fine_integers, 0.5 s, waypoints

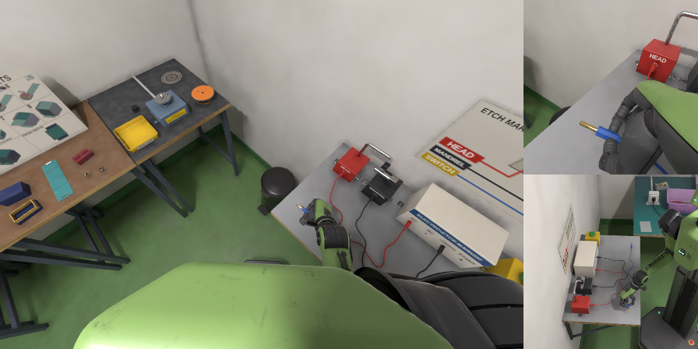R 363 -154 40, 17 35 -92, 86 -50 -3, 2, tips 17 34 106, 19 57 108, 7 44 64, -10 42 57. Base. Camera 116 3 763, 48 2 -87, 4 -100 0
36251,-15384,3964,-24961,-14228,-4859,196,1735,3392,10624,1906,5731,10767,671,4444,6446,-997,4239,5713,0,0,0

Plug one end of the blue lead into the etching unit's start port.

36236,-15506,3965,-24940,-14233,-4875,0,1847,3631,10504,1963,5324,10575,673,4446,6437,-992,4163,5767,-1,0,-2225
